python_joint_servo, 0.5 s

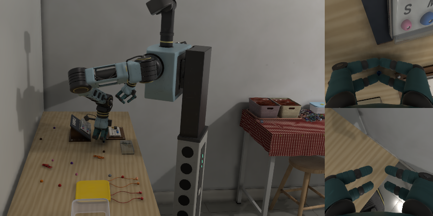R joints 54 89 -84 126 -136 58 -12, 412 -392 83, 39 -17 -91, -42 -91 0, 21, tips 19 -19 109, 19 18 109, -19 18 109, -19 -18 109. L joints 81 26 -120 112 -118 64 17, 349 74 5, 8 2 -100, 18 -98 0, 0, tips 19 7 108, 19 -7 108, -19 -7 108, -19 7 108. Torso joints 741. Base. Camera -456 1812 765, 26 -92 -29, -96 -29 6
right.servo_j([0.942, 1.559, -1.462, 2.194, -2.370, 1.014, -0.210])
right.gripper.move(0.021)
right.move_thumb(0.019, -0.019, 0.109)
right.move_index(0.019, 0.018, 0.109)
right.move_middle(-0.019, 0.018, 0.109)
right.move_ring(-0.019, -0.018, 0.109)
left.servo_j([1.414, 0.460, -2.101, 1.962, -2.062, 1.116, 0.297])
left.gripper.move(0.000)
left.move_thumb(0.019, 0.007, 0.108)
left.move_index(0.019, -0.007, 0.108)
left.move_middle(-0.019, -0.007, 0.108)
left.move_ring(-0.019, 0.007, 0.108)
torso.move(0.741)
base.move(0.000, 0.000, 0.000)

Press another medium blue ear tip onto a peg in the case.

right.move_index(0.019, 0.019, 0.109)
right.move_ring(-0.019, -0.019, 0.109)
left.servo_j([1.407, 0.459, -2.106, 1.976, -2.080, 1.120, 0.317])
left.move_thumb(0.019, 0.006, 0.108)
left.move_index(0.019, -0.006, 0.108)
left.move_middle(-0.019, -0.007, 0.107)
left.move_ring(-0.019, 0.007, 0.107)
